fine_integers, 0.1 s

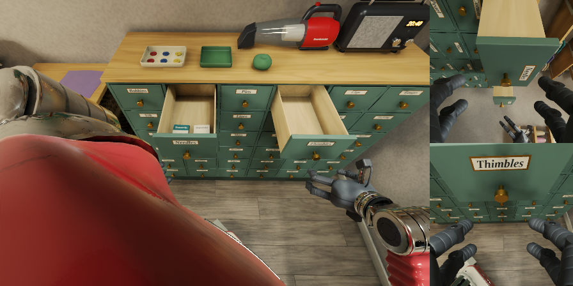R 451 -19 56, 49 49 -72, 71 -71 0, 69, tips 18 -43 146, 18 42 146, -18 42 146, -18 -42 146. L 126 349 33, 100 -2 0, 0 0 100, 92, tips 18 54 147, 18 -54 147, -18 -53 147, -18 53 147. Camera 70 51 552, 39 40 -82, 72 -70 0
45106,-1881,5648,-24682,-10210,-9986,6922,1847,-4303,14629,1842,4219,14633,-1842,4206,14643,-1842,-4206,14641,12631,34924,3326,12181,11921,12000,9173,1831,5392,14694,1842,-5381,14690,-1842,-5347,14697,-1842,5347,14698

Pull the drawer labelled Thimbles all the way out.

44834,-2168,5741,-24692,-10219,-9957,8948,1847,-5403,14629,1842,5419,14633,-1842,5406,14643,-1842,-5406,14642,12664,34934,3313,12184,11929,11998,9226,1832,5411,14691,1842,-5418,14686,-1842,-5384,14693,-1842,5384,14694
